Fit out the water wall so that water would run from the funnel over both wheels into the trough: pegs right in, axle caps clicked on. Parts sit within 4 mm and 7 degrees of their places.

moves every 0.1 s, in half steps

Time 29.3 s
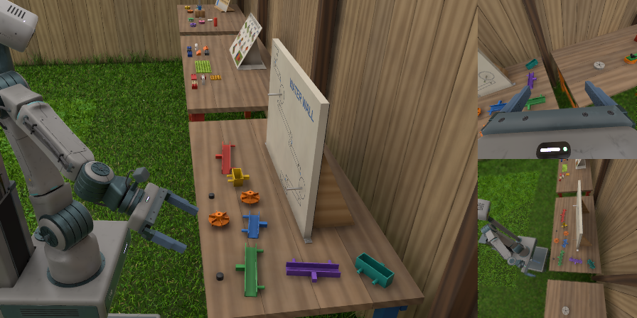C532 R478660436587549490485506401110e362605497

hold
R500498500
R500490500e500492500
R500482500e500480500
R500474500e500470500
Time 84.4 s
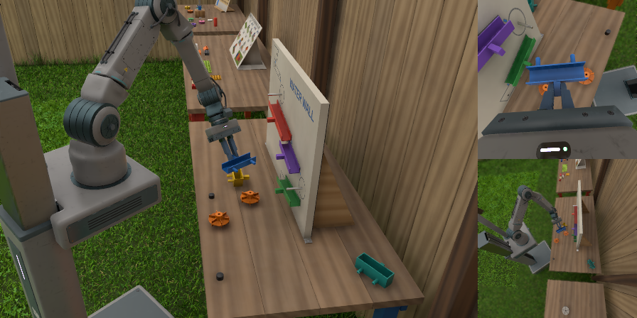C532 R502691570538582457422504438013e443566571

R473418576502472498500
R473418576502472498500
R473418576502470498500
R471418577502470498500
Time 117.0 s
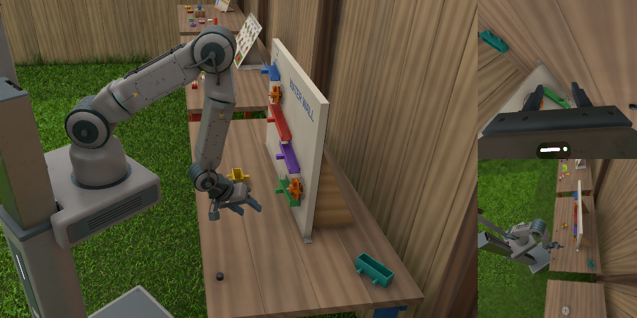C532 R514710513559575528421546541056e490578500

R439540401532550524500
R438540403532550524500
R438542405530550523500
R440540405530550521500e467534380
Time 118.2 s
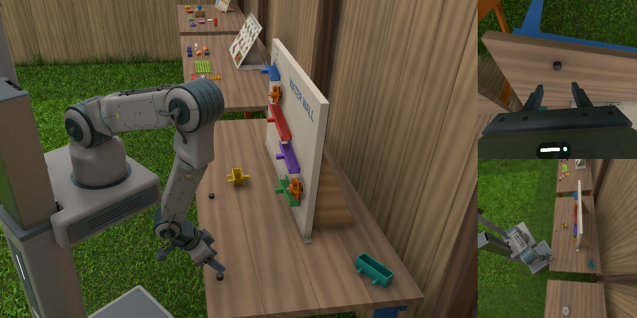C532 R491725478553582522461500592056e481591455

hold
R500504500
R500512502
R502526502
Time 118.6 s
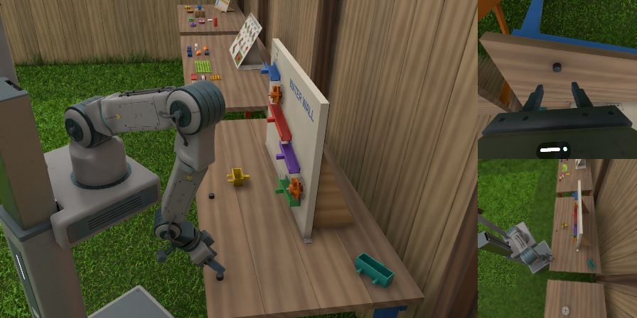C532 R491727478553582522461500592056e481593455

R506538505
R508548505500500502500
R509550505
R509542505
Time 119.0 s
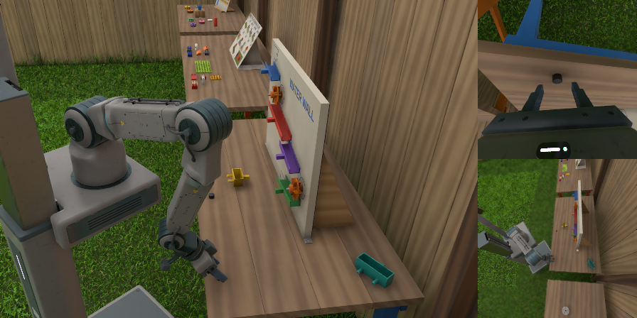C532 R492736479552582523461500592056e485602455

R509530505
R506516503
R502508502
hold
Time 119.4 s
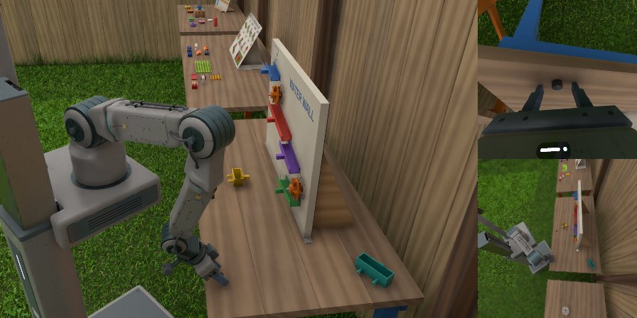C532 R493740479552582522461500592056e487607456

hold
R500500500500500500460
R500500500500500500460
R500500500500500500460
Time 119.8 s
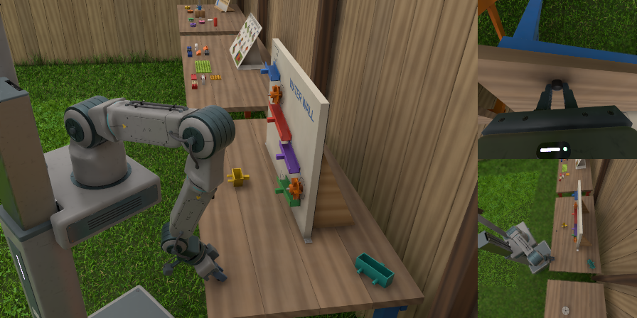C532 R493740479552582522461500592021e487607456

R500498500500500500479
hold
hold
hold
R500496500
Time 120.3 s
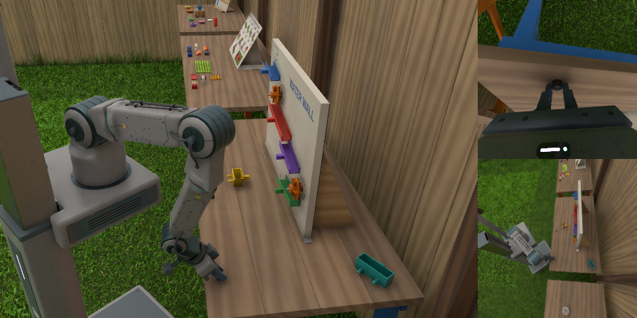C532 R493740479552582522461500592020e487607456

R500490500
R502476504496496498500
R507464511492490495500
R516460522485478490500
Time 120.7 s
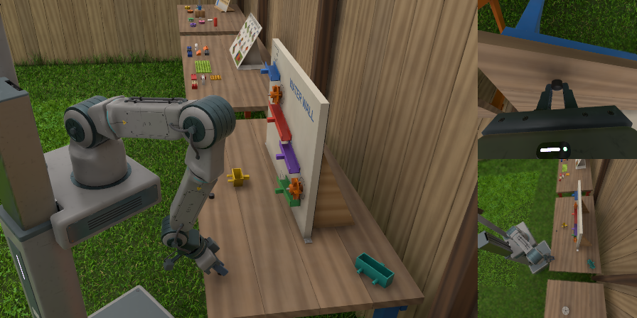C532 R495734481553582522456504590020e487602458

R523462531477466485500
R530470540468456480500
R531476546464450478500
R535478548460450475500
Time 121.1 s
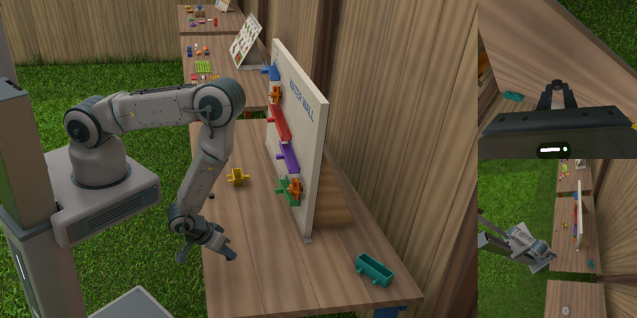C532 R501728489558579522432531566020e493597473

R535478546460450475500
R535478548458452477500
R533478548458452477500e515490596
R533478548456452477500e509492598
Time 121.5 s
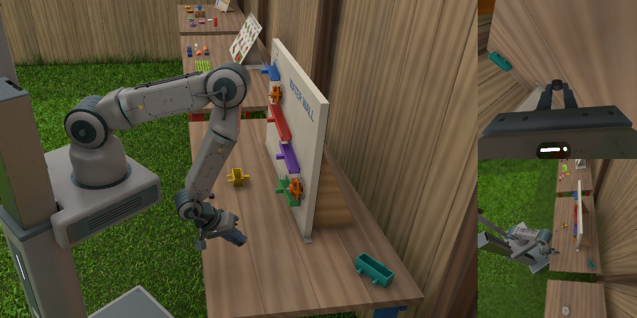C532 R508723499563575521423558525020e498596494

R535478546456454477500
R535478548454454479500
R535478548454456479500
R533478548452456479500
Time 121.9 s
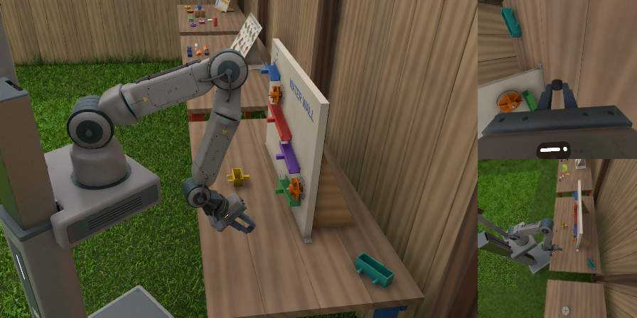C532 R515719508567571519431570484020e497594517

R533478548452456479500
R533478546452458479500
R533478546450458478500
R533480546448458480500
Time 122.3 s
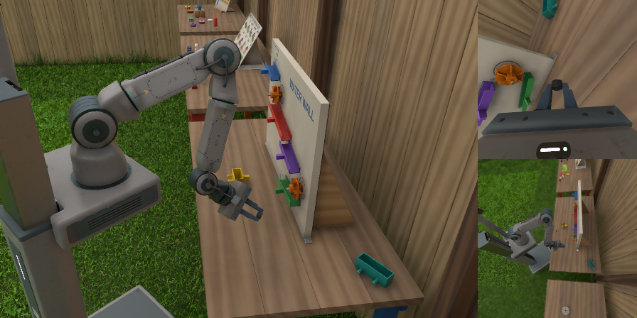C532 R522714518573567517454565439020e491593539

R533480546448460480500e457500594
R533478546448462482500e452502587
R533478546448462482500e448504587
R533478548446462482500e442512586
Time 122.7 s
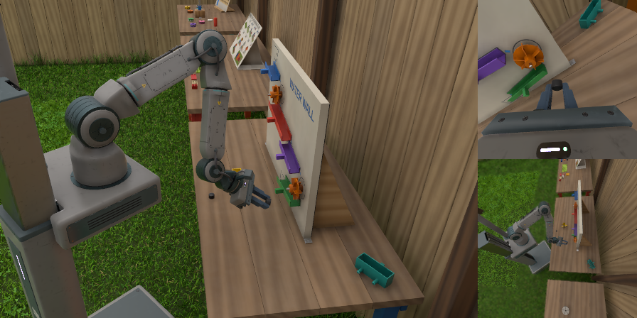C532 R529710528577562514485539409020e481593558

R531480546446464482500
R528482539453470485500
R523484531463476488500
R516490518475484493500
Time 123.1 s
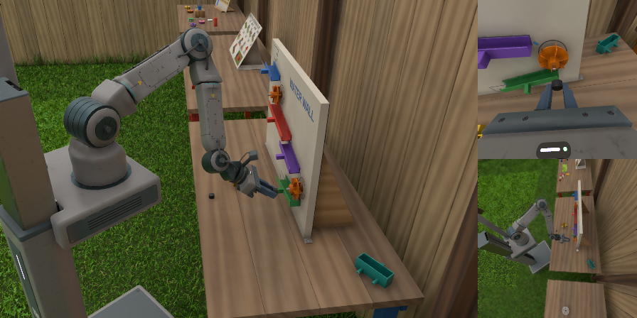C532 R536706537581558512512504401020e470597573

R507496509486492496500
R502498504
hold
hold
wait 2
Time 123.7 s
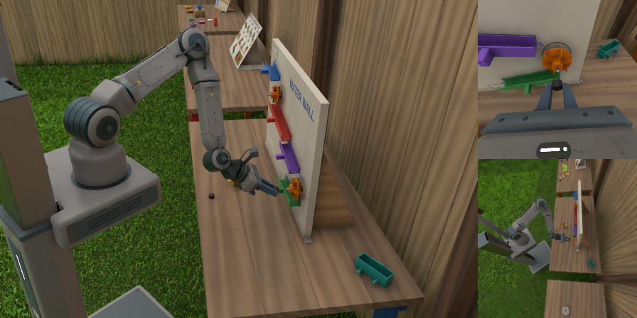C532 R536705538581557511514500401020e467597575

R502500498
R506500499
R512498499
R518498498
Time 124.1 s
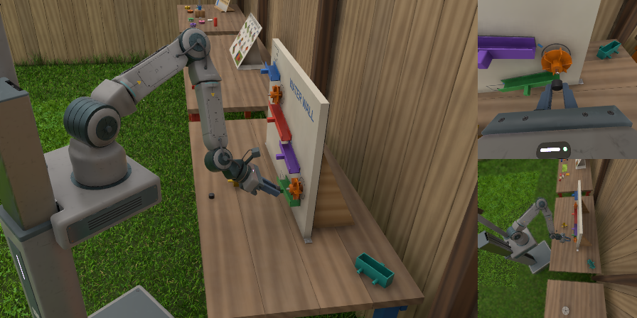C532 R538705538581557511514500401020e468597575

R520496498
R520498500
R520498502
R518500502
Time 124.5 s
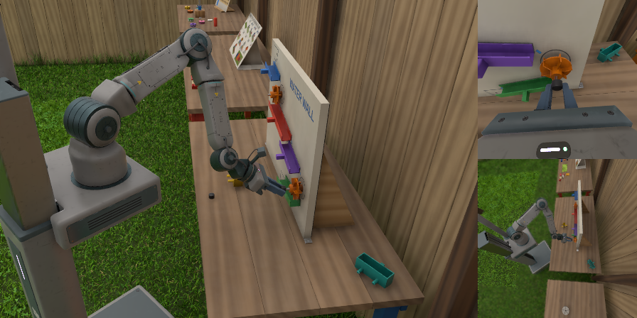C532 R543705538581557511514500401020e469597573

R516500502
R514500502
R512498501
R506498501
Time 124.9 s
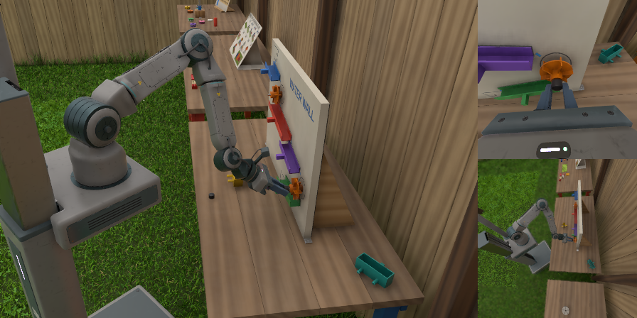C532 R545705538581558511514500401020e470597573

hold
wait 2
R506498501
R508498501
R514498502
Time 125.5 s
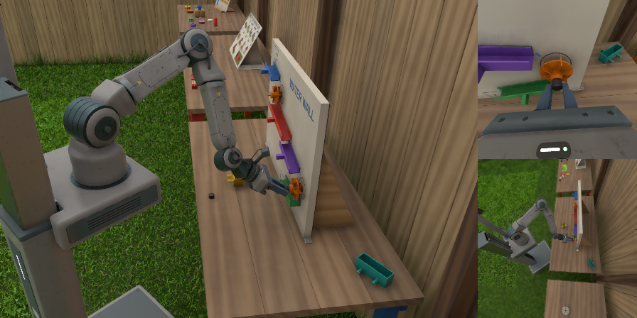C532 R545705538581558511514500401020e470597573

R518498502
R524498503
R528498505
R530498505
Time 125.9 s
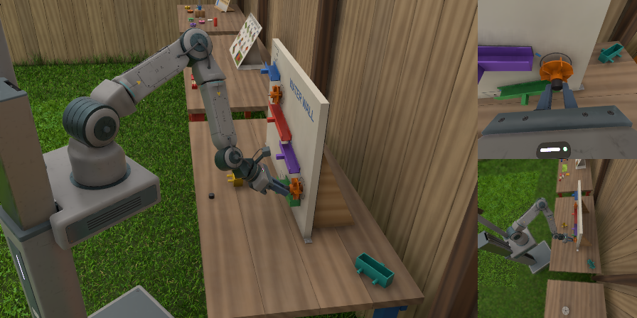C532 R545705538580559511514500401020e470597572

R532498504
hold
hold
R532498504
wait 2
R528498503
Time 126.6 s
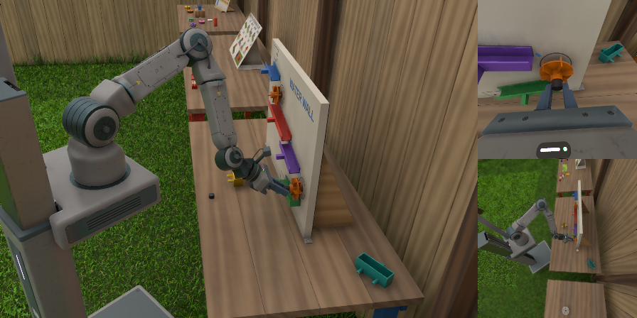C532 R545705538580559511514500401020e470597572

R522498502
R514498500e504500496
R504498498
R500498500
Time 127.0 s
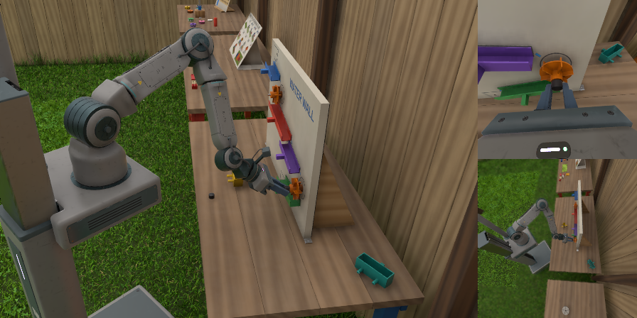C532 R545705538580558511514500401020e471597572

R496498498
R494498497
R494498497
hold
R494498499500500500500
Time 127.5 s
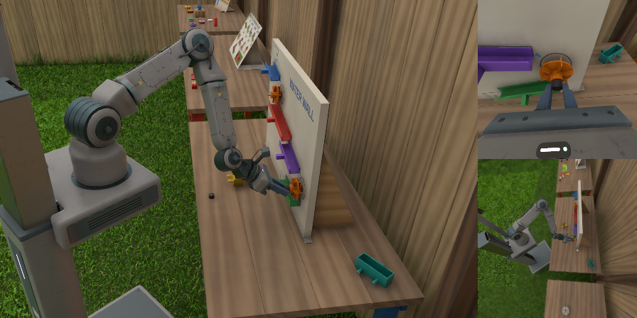C532 R545705538581558511514500401020e470597572

hold
R494498499500500500515
hold
R496498500
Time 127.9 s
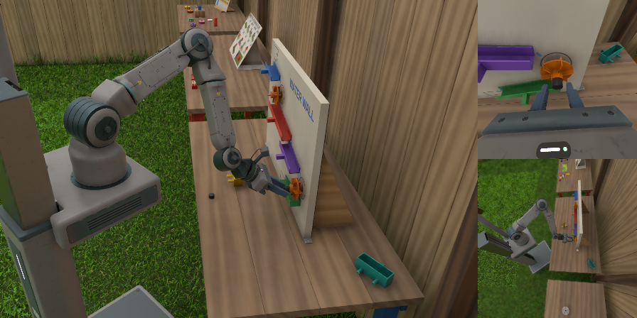C532 R544705538581558512514500401035e470597572

hold
R500500498
hold
R500500498
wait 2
R496500500
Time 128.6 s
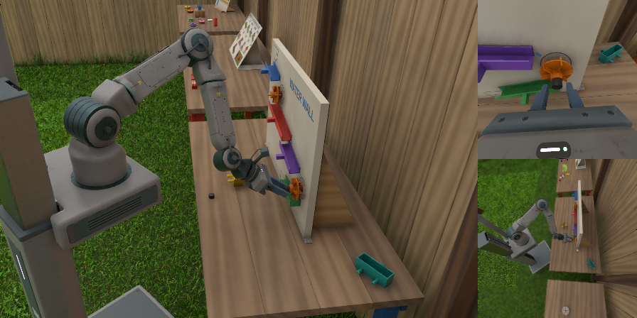C532 R544705538581558512514500401035e470597572

R488498499
R470498499502502500500
R452498499506502501520
R441500503517506506500
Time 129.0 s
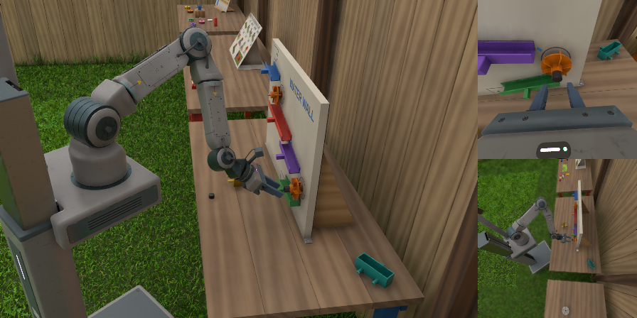C532 R540705538581558512513501401038e468596573

R438504513531510510500
R443512524545514515500
R450518533554518522500e536470448
R454520537557522527500e541468438
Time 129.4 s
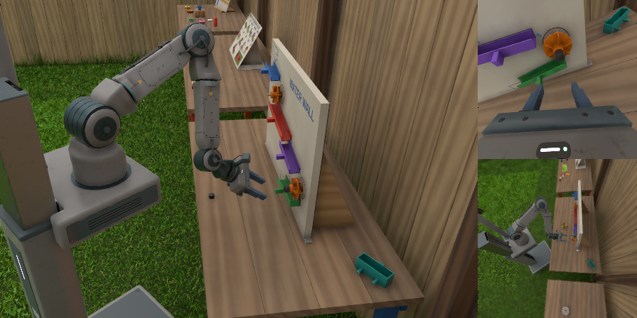C532 R526707542576561522501532405055e472591567

R456518537557524531500
R454518537555524532500
R454518537553526534500
R454520537550526538500
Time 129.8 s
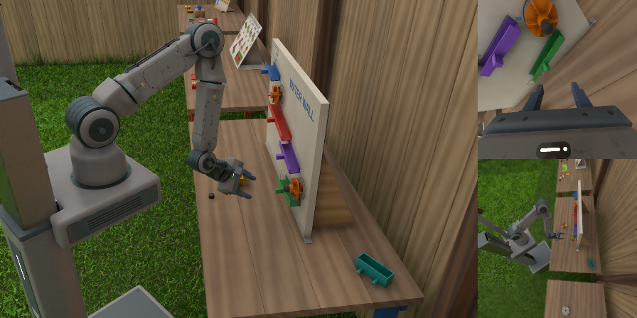C532 R516711550566567534473564428055e480587555

R454520537548528540500
R454520537544528539500
R454520537542528541500
R454520535539530545500e529502443
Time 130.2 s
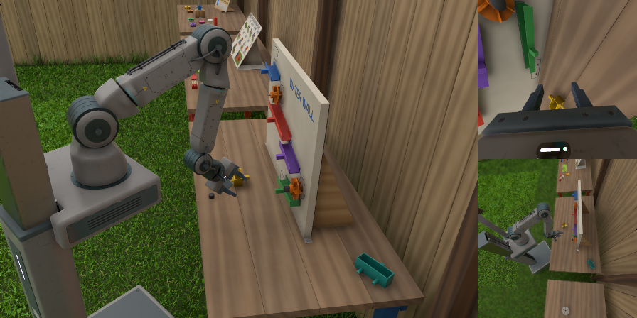C532 R506715558555571544441570460055e485586545

R454518533535532546500e524504446
R452518535533532546500e523508452
R452520537529532546500e523514456
R452520535527534547500
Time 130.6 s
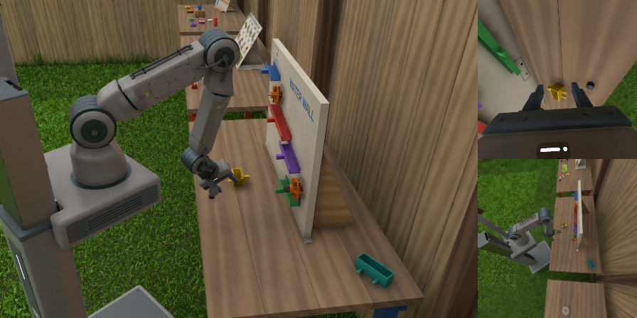C532 R496719566541576550414551494055e490588535

R452518533523536547500
R452518533521536547500
R454518533517534546500
R461516528514530540500
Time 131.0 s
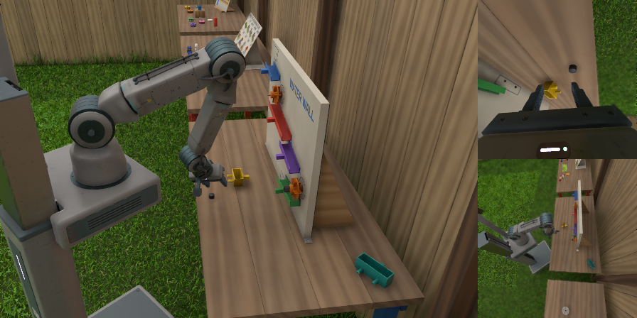C532 R487723572530580553405522521055e494592528

R469512523511526531500
R478508514506516521500
R489504507503508510500
R496502504502502504500
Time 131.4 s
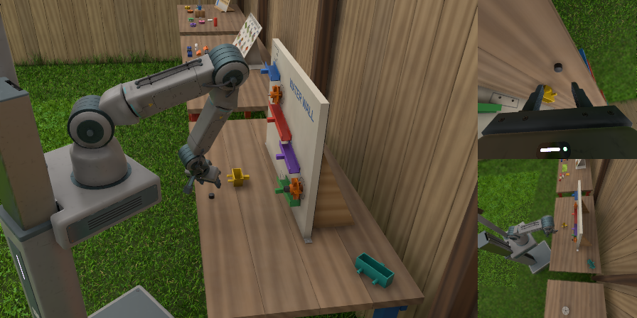C532 R481725576522582553407501537055e496595525

R500500500500500502500
R500500498
hold
hold
hold
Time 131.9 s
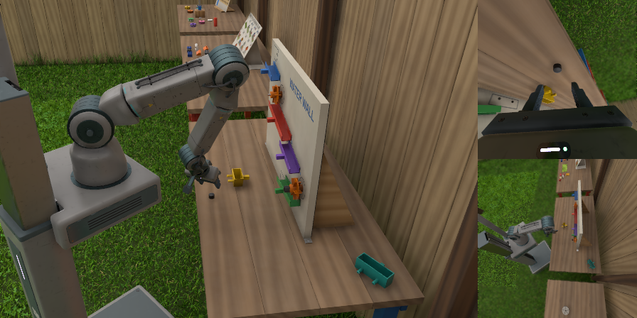C532 R481725576521582553407500537055e496595525

R500504502
R502510504
R501524508500500498500
R503538512
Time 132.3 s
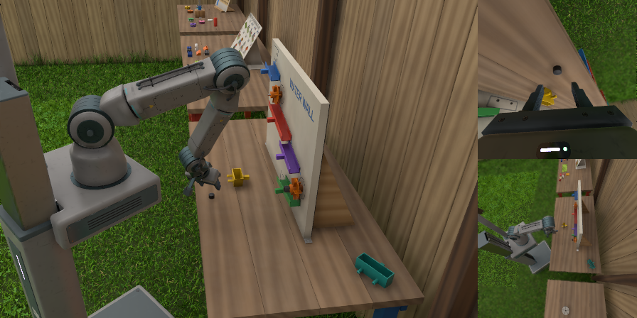C532 R481729577522582553407500537055e497598526

R504548515e510552515
R504550515e511552513
R505542513e507546513
R505530511e505530507
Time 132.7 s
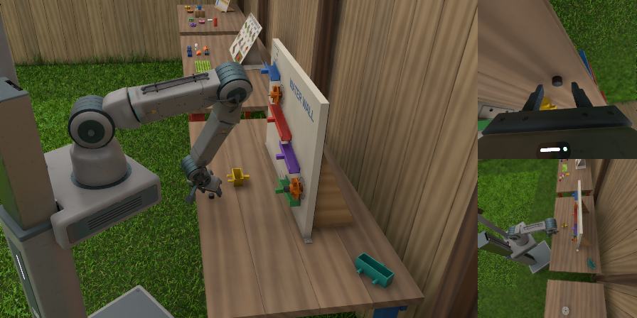C532 R482739580522582553407501537055e499608529

R502518504
R500508502
hold
hold
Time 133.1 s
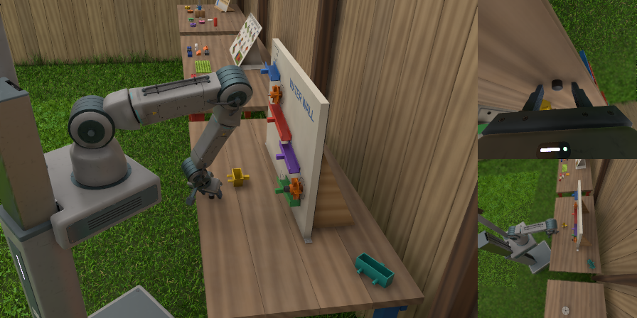C532 R482740581522582553407501537055e499611530

R502498500500500500460
R502498500500500500460
R500500500500500500460
R498500500500500500478
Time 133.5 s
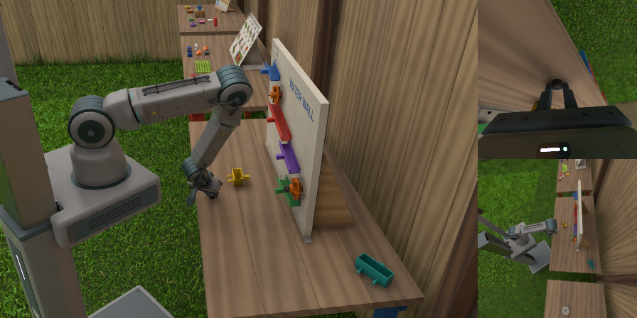C532 R482740581522582553407501537021e499611530

hold
hold
hold
R500496500
R502490500
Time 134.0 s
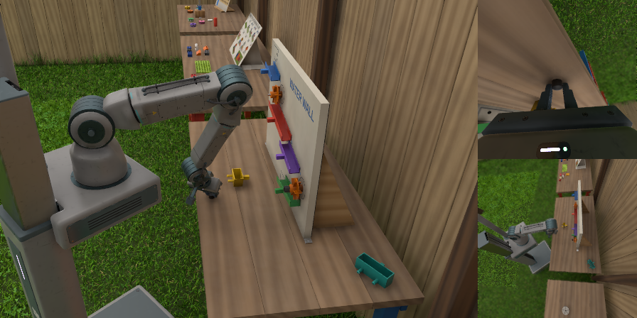C532 R482740581522582553407501537021e499611530

R506474505498498496500
R513456511497494492500
R527442527494484481500
R543436543489474471500
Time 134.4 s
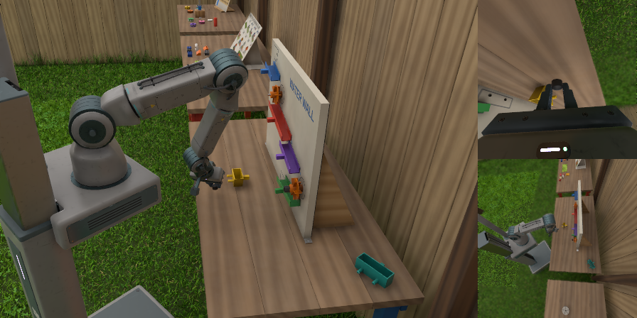C532 R486730585526581553405511529021e496601534

R558436555484468462500
R568436562481466458500e435424573
R569436566479464455500
R571434566477462455500
